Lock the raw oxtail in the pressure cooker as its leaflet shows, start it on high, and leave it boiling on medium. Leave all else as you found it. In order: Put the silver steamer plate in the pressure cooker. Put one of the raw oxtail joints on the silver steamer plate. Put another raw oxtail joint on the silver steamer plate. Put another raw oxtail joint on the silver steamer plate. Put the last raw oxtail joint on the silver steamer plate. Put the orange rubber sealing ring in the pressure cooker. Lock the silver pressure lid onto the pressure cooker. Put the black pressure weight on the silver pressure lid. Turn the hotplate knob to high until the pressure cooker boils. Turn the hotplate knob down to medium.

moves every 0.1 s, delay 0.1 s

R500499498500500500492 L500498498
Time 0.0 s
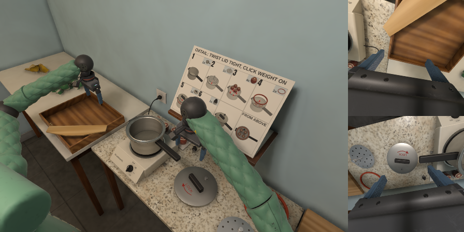C542 R517666381500600500423500564110e579666286 L388678482500600500423500564110e279677449

R503501495501500499500e501499495
R507504491502499499471e502492483 L500498499
R514509483504498497500e504485463
R523515474506497495480e504480443
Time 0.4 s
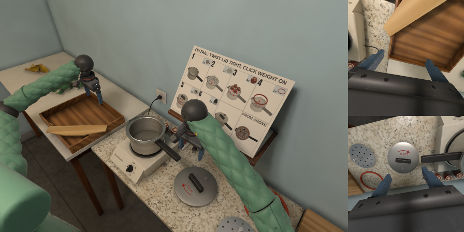C542 R519668379501600502422500563081e580664282 L388679482500600500423500564110e279677449

R529519467508497494500e502480429
R531521465508497495490e500493431
R533523463508496495500e499511434
R532523465507496495500e498521440
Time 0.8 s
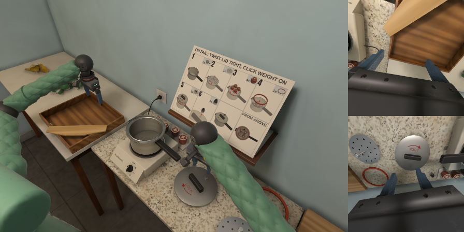C542 R531677366509599513420500559052e581657254 L387678482500600500423500564110e279677449

R532524464507497495500
R532523463506498496500
R531522463505498496500
R532523463506498496500
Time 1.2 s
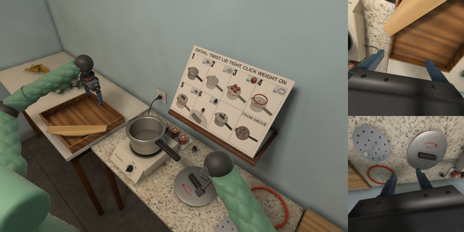C542 R545687351515596522417500556052e578666228 L388678482500600500423500564110e279677449

R532523464507497496500
R533523463507497495500
R531521465507497495500
R529520467508497495500
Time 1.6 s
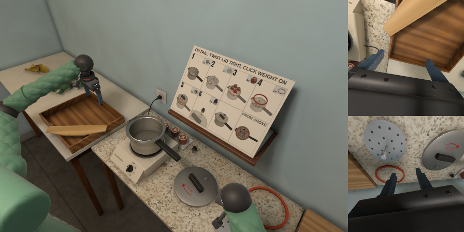C542 R558697336520593532415500552052e570674201 L388678482500600500423500564110e279677449

R523517473507497496500
R516511481505498497500
R509505490
R503501496501500499500
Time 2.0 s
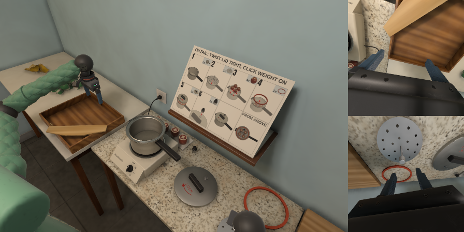C542 R567704326523588541413500549052e558678181 L388678482500600500423500563110e279677449

hold
hold
hold
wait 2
R499498499
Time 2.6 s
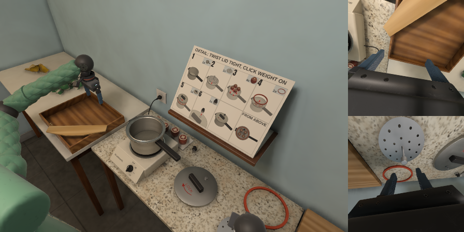C542 R568704326523588541413500549052e557678179 L388678482500600500423500564110e279677449

hold
R499498499
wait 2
R500500501
R501503502
R503507504
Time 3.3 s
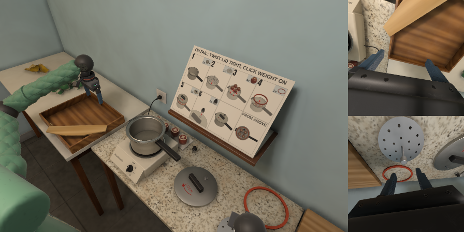C542 R568704326523588541413500549052e557678179 L388678482500600500423500564110e279677449

R503511505
R502516504
R501520502
R500523499
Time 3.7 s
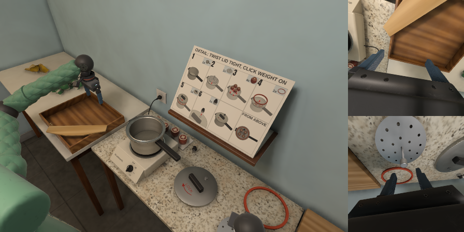C542 R569710328523588541413500549052e558678181 L388678482500600500423500564110e279677449

R498523497
R498518496
R498510497
R499504498
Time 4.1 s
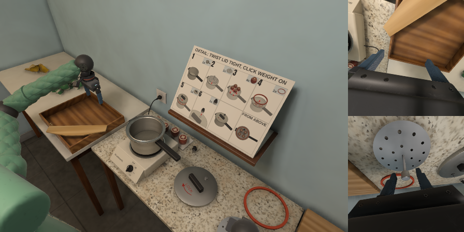C542 R569719327523588541413500549052e557679179 L388678482500600500423500564110e279677449

hold
R499499499
R499499499500500500460
R499499499500500500460
R500499499500500500460
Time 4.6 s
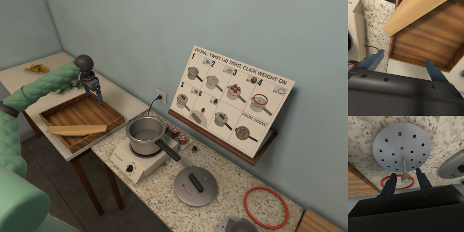C542 R569720327523588541413500549052e556679179 L388678482500600500423500564110e279677449

R500499499500500500463
hold
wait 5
R496493503
R492485507
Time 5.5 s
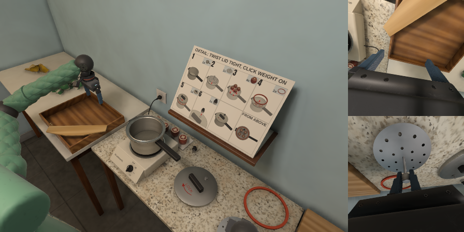C542 R569720327523588541413500549019e556679179 L388678482500600500423500564110e279677449

R487472514
R482462519
R477457524e523492537 Le503501501
R474458527e524489543
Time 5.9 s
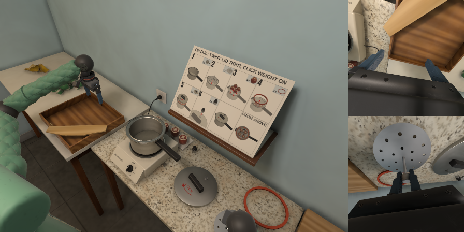C542 R564710333523588541413500549019e561679186 L388678482500600500423500564110e279677449

R472460530e525486548
R470463532
R469465533
R468467533
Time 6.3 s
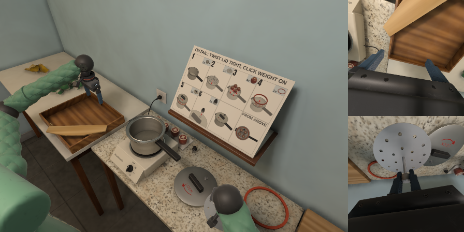C542 R552694345523588541413500549019e571673204 L388678482500600500423500564110e279678449

R467467534
R468468534e515479558
R467468535e512476559
R467469535e508475561
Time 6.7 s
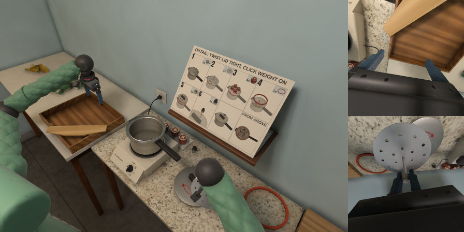C542 R539681359523588541413500549019e578665227 L388678482500600500423500564110e279678449

R466472535
R465477535
R463481537
R463485537e496481562
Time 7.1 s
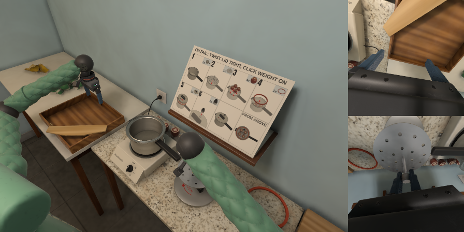C542 R525670375523588541413500549019e580655253 L388678482500600500423500564110e279678449

R462487538e492480562
R462489538e489482561
R462490538e487485560
R461489539e484486561
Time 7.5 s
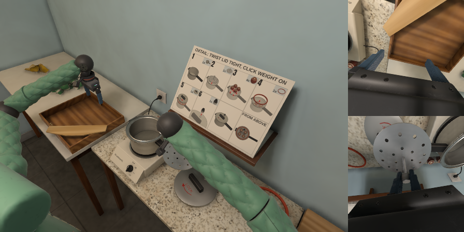C542 R509665391523588540413500549019e577646278 L388679482500600500423500564110e279678449

R462489538e481486558
R461490538e478487558
R462493538e477489554
R462497538e475492554
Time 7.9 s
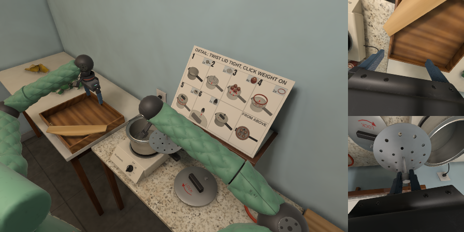C542 R493661408523588540413500549019e569639302 L388679482500600500423500564110e279678449

R463501538e474495552
R464505539e473498551
R466509537
R468512534
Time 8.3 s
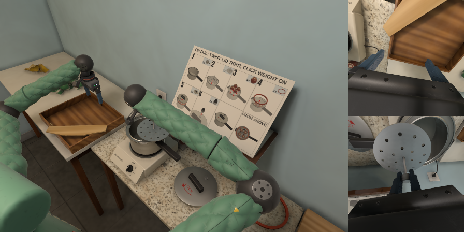C542 R477662425523588540413500549019e558635322 L388679482500600500423500564110e279678449

R477510525
R485505516
R494500506
hold
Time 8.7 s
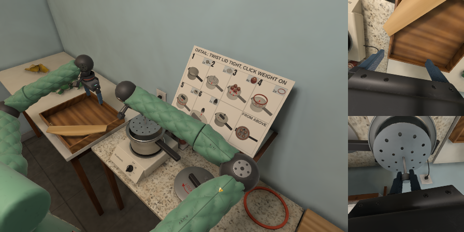C542 R466667437523588540413500549019e550636335 L388679482500600500423500564110e279678449

R501498498
hold
hold
hold
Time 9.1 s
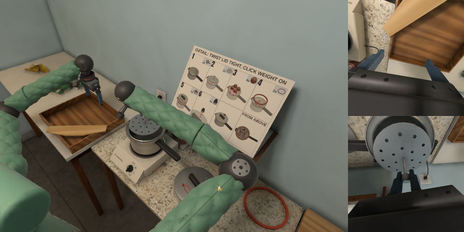C542 R466667438523588541413500549019e550636336 L388678482500600500423500564110e279678449

hold
hold
R501498497
hold
hold
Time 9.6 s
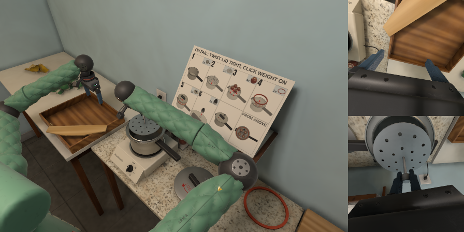C542 R466667437523588541413500549019e550636336 L388678482500600500423500564110e279678449

hold
R500499499
R500501499
R500504498
R500508498
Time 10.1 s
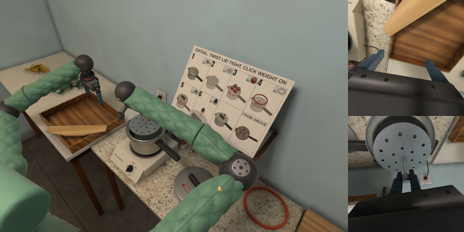C542 R466667438523588541413500549019e550636336 L388678482500600500423500564110e279678449

R500515498
R500522498499500500500
R501529498
R500532498
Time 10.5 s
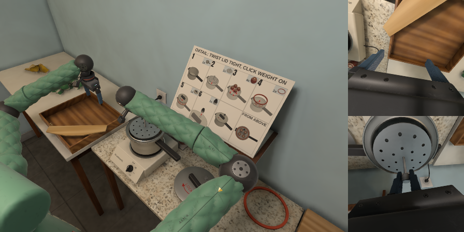C542 R466674437523588540413500549019e551640336 L388678482500600500423500564110e279678449

R500534498
R500535498
R500530498 L500498498
R500524499
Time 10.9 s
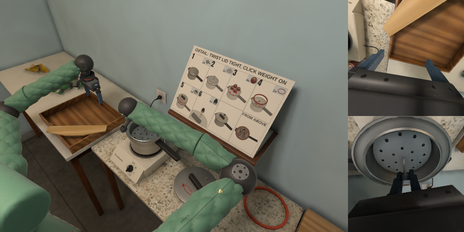C542 R466689437523589540413501549019e553647338 L388678482500600500423500564110e279678449

R500516499
R500510498
R500505498
R500502498500500500521
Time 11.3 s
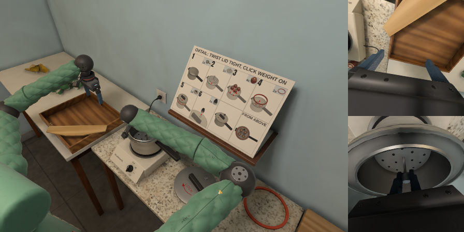C542 R466698437523589540413501549019e553652338 L388678482500600500423500564110e279678449

hold
hold
hold
hold
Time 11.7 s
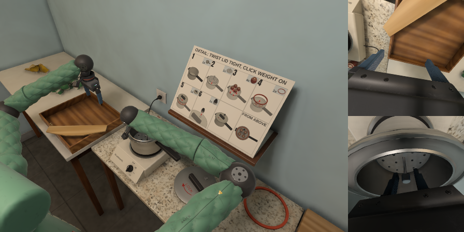C542 R466699437523589540413501549040e553652338 L388678482500600500423500564110e279678449

hold
R500494499 L506498499500502500495e507499504
R500488499 L513499499500506501482e513497508
R501478498 L524500500499511502500e524493514
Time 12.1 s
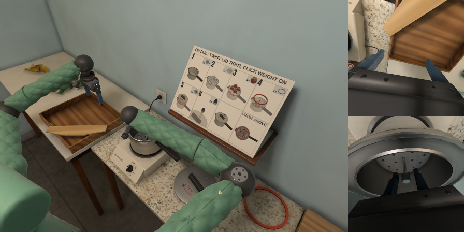C542 R466698437523589540413501549040e553652338 L388679482500600500423500564110e280677449

R502471496 L534500501498515502490e534493519
R507466490 L542501500498517503500e539492521
R513466483 L546503499498518503496e545493522
R521467475 L548503498499519503500e547493521
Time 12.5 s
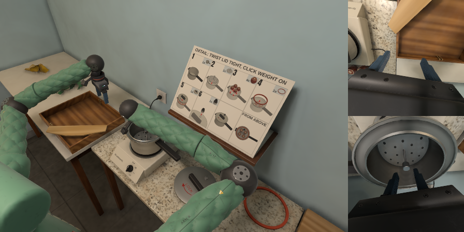C542 R467688436523589540413501549040e554647336 L401680483496600497437500578082e291674456

R526471468499500501500 L549505498499519503500e546488518
R530478464498500502500 L551506497500519504500e546478515
R531486462496500502500 L552506497500518504500e547469512
R532493462494500503500 L552506496500518503500e545462508
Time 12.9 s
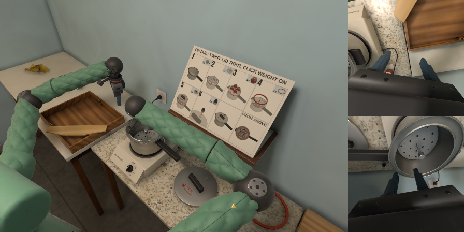C542 R478676424522589539413500549040e561643322 L422682483490599497461499592078e310667464

R532500461492500504500 L550507497500518503500e547461505
R533505459491500505500 L551507498501519503500e551461503
R534507458491500505500 L552506497500519503500e555468502
R535508458491500505500 L552506497500518503500e558482503
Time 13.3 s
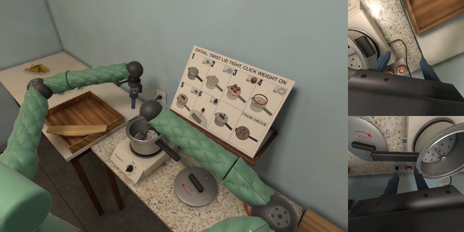C542 R492676408517594530413500549040e570646304 L444686482484599500488498599078e329650466

R534508458492500505500 L552507497500518503500e560495504
R534506459492500504500 L551508497500518504500e561501503
R535506459492501504500 L550509497500519504500e561503501
R535505459493501504500 L543512499501519503500e552504499
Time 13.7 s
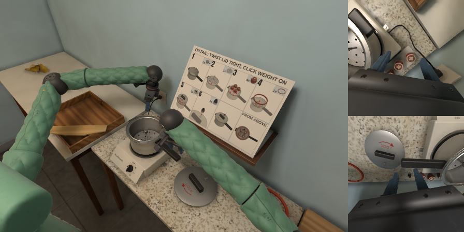C542 R507680391510598518413500549040e577652285 L466689482479598504514499599078e352645467

R535504459494500503500 L534517502501519503500
R534504459494500503500e505514455 L520524505501519503500
R534504460493500503500e504513455 L508531508501518503500
R533504461493500503500e502513458 L495538512502518502500
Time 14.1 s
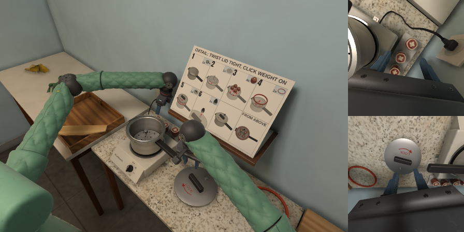C542 R522682374505599510413500549040e581658264 L481697482476596511541500591078e367646466

R530503465494500503500e500511463 L487539513502517502500
R522503474496500502500 L486532511502512502500
R513501484497500501500 L491520507501508501500
R506500493 L496508503
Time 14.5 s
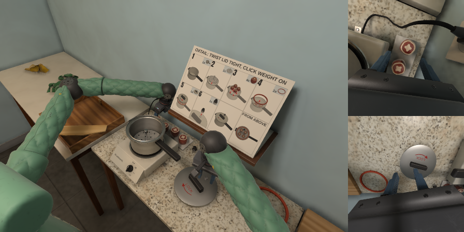C542 R534684359500600502413500549040e581661246 L478713487476595519561500579078e365653468

R501499498 L497502501500501500500
L498499500
hold
hold
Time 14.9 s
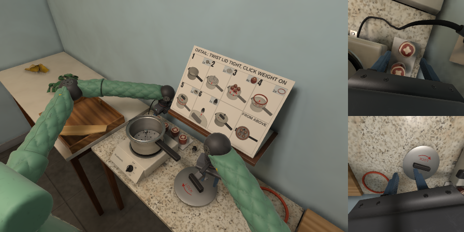C542 R536685358500600500413500549040e581662244 L477715488476595520564500577078e364654468

hold
R497498501 L498498500
L498497500
R497498501
L498498499
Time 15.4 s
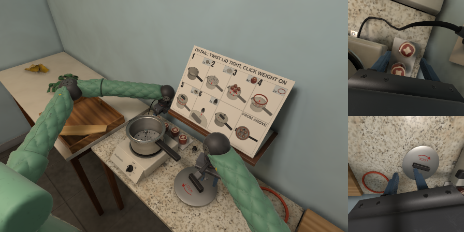C542 R536685358500600500413500549040e581662245 L477715488476595520564500577078e364654468

hold
hold
L499501500
L500503500
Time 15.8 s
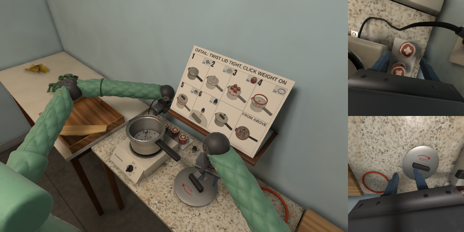C542 R536685358500600500413500549040e581662245 L477715488476595520564500577078e364654468

L502508500
L502511501e510505500
L499516503
L495517505
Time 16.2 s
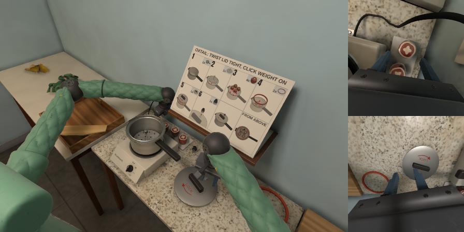C542 R536685358500600500413500549040e581662245 L478719488476595520564500577078e365655469

L490521507
L488519507
L490515506
L493509504
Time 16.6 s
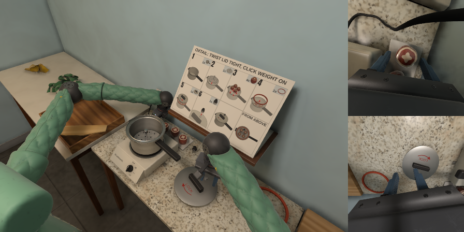C542 R536685358500600500413500549040e581662245 L474727491476595520564500577078e362659469

hold
L498500500
L499499500500500500469
hold
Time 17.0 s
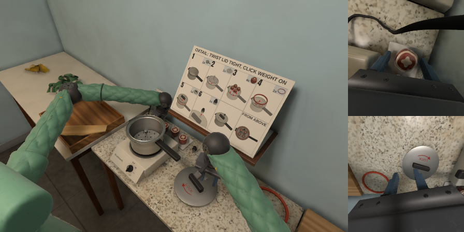C542 R536685358500600500413500549040e581662245 L473729492476595520564500577078e361660470

hold
hold
hold
hold
L502492499500502500500
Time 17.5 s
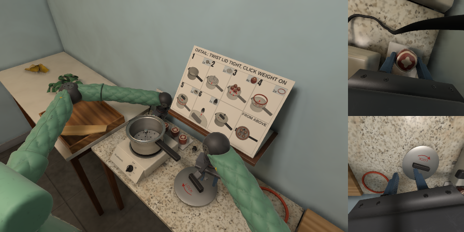C542 R536685358500600500413500549040e581662245 L473729492476595520564500577053e361660470

L507485498500504500500
L515472496500508500500e517489497
L520462494500512500500e520485496
L521453491501514499500e520482495
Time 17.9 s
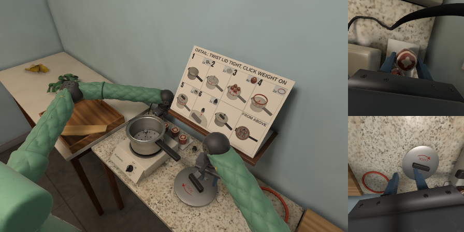C542 R536685358500600500413500549040e581662245 L478722491478595521570500571053e364658469

L518454487501515499500e516481494
L513452484500516500500
L507452480500516500500
L501454477500516500500
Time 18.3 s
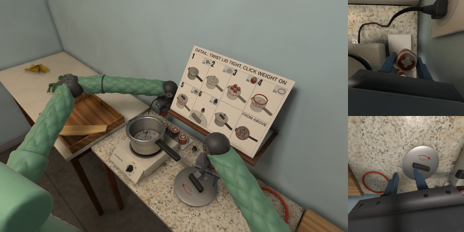C542 R536685358500600500413500549040e581662245 L485702485483595526584500554053e367648467

L497455474500517500500e496483496
L491460473500516500500e493484496
L487462472500515500500e489487497
L482467471499514500500e486491498
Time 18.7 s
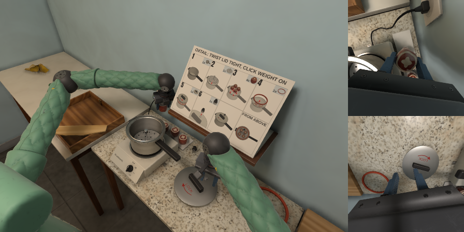C542 R536685358500600500413500549040e581662245 L484685475490595530595499533053e364640465

L479470470499514500500e483491498
L477477471500513500500e481495499
L476485472500511501500e483499500
L477494473499509501500e484500500
